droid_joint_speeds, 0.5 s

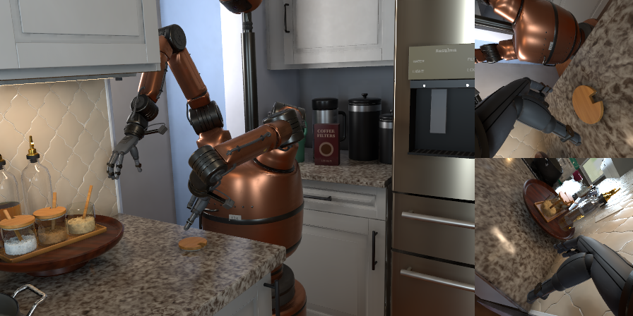R joints -32 23 -28 126 -99 11 98, 474 -140 1068, 0 0 -100, 100 0 0, 81, tips 13 -10 103, 18 89 104, 3 90 105, -11 90 102. L joints 30 74 54 49 -31 97 -154, 549 173 986, 20 -44 -88, 91 41 0, 61, tips 13 11 103, 13 -89 104, 5 -37 62, -8 -34 56. Torso joints 194. Camera 1434 947 1382, -80 -56 -20, -57 82 -5

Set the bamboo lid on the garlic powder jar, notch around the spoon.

[0.00, 0.00, 0.00, 0.00, 0.00, 0.00, 0.00, 0.00, 0.000, 0.000, 0.000, 0.000, 0.000, 0.000, 0.000, 0.000, 0.000, 0.000, 0.000, 0.000, -0.14, 0.13, -0.04, -0.30, -0.07, 0.24, -0.29, 0.24, 0.000, 0.000, 0.000, 0.000, 0.000, 0.000, 0.000, 0.000, 0.000, 0.000, 0.000, 0.000, 0.000]
